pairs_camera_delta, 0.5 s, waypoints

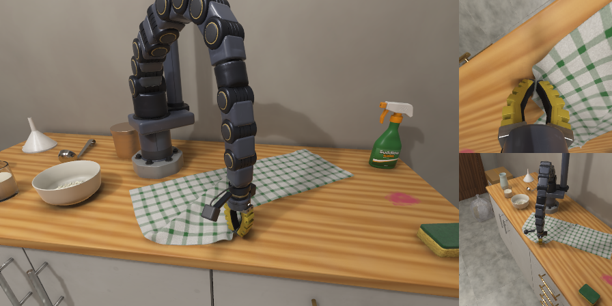R 20 165 533, 0 90 44, -74 -29 60, 3. Camera 1297, 0 -90 -43

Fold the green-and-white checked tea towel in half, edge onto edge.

position x=+1 y=-1 z=+0 rotation rx=+0.0 ry=+0.1 rz=+0.0 grip=+25
